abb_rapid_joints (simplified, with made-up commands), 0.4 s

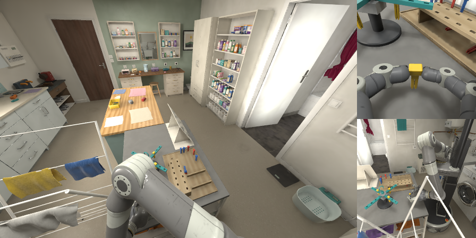R joints -64 62 27 117 -128 111 -132, 314 383 926, 91 -17 -38, -18 -98 1, 16, tips 0 -22 158, 30 104 172, 0 17 160, -30 103 172. Torso joints 852. Base. Camera 27 169 1737, 80 12 -58, 14 -99 0
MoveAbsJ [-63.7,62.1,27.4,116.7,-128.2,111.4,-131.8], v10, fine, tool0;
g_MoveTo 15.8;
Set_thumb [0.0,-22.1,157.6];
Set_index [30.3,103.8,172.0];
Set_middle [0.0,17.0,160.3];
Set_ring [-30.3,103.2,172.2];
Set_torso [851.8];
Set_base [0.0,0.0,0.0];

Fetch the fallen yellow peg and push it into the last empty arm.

MoveAbsJ [-64.5,63.0,26.6,116.2,-128.7,111.6,-131.7], v20, fine, tool0;
g_MoveTo 0.8;
Set_thumb [0.0,-19.8,156.6];
Set_index [30.3,106.5,170.5];
Set_middle [0.0,12.6,158.1];
Set_ring [-30.3,106.3,170.0];
